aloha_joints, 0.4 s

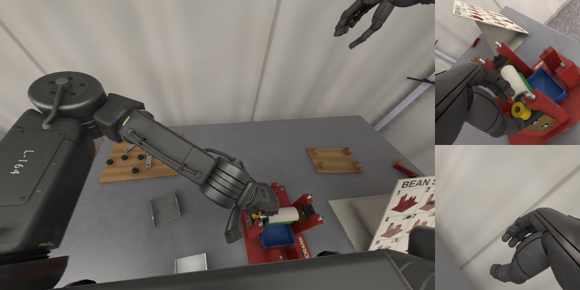R joints 110 71 -70 92 95 -75 4, 532 -361 1226, 28 10 -96, 90 33 29, 35, tips 12 15 104, 18 63 105, 3 63 105, -11 64 102, -23 65 92. L joints 99 7 -103 132 61 -47 47, 238 -128 919, 2 1 -100, 0 100 1, 31, tips 13 -17 105, 20 -61 105, 5 -61 105, -8 -34 53, -18 -33 49. Torso joints 670. Base. Camera 130 -9 1335, 64 -6 -77, -9 -100 0
[1.736, 0.124, -1.803, 2.297, 1.059, -0.821, 0.828, 0.39, 0.013, -0.017, 0.105, 0.020, -0.061, 0.105, 0.005, -0.061, 0.105, -0.008, -0.034, 0.053, -0.018, -0.033, 0.049, 1.927, 1.245, -1.223, 1.613, 1.662, -1.304, 0.077, 0.43, 0.012, 0.015, 0.104, 0.018, 0.063, 0.105, 0.003, 0.063, 0.105, -0.011, 0.064, 0.102, -0.023, 0.065, 0.092, 0.670, 0.000, 0.000, 0.000]

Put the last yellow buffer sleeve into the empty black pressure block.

[1.850, 0.342, -1.770, 2.335, 1.190, -0.845, 0.851, 0.39, 0.013, -0.018, 0.105, 0.020, -0.060, 0.105, 0.005, -0.061, 0.105, -0.008, -0.034, 0.056, -0.018, -0.033, 0.050, 1.929, 1.243, -1.222, 1.610, 1.662, -1.306, 0.077, 0.44, 0.012, 0.015, 0.104, 0.018, 0.063, 0.105, 0.003, 0.063, 0.105, -0.011, 0.064, 0.102, -0.023, 0.065, 0.092, 0.669, 0.000, 0.000, 0.000]
